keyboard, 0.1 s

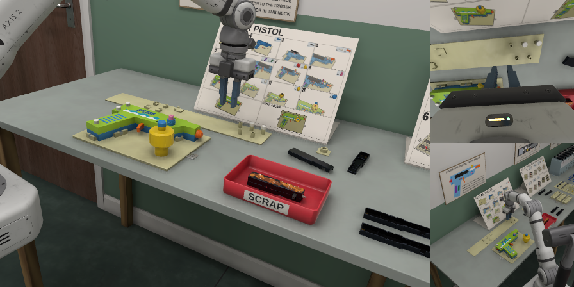R 59 317 905, -1 100 0, 88 1 -47, 22. Base. Camera 397, 3 44 90, 100 -8 0

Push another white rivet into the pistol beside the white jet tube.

> d23 f1 s2
